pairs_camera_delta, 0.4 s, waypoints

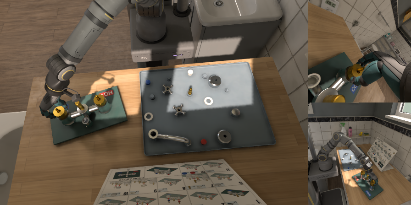R -351 34 724, 4 41 91, -86 47 -18, 34, tips 12 15 104, 20 62 105, 6 63 105. Base. Camera 1600, -3 -41 -91

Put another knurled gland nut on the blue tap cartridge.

position x=+0 y=+1 z=+4 grip=-15 thumb thumb_x=+1 thumb_y=+21 thumb_z=-5 index index_x=-1 index_y=-11 index_z=-2 middle middle_x=+0 middle_y=-9 middle_z=-2 | base forward=+1 left=+0 turn_left=+0.0
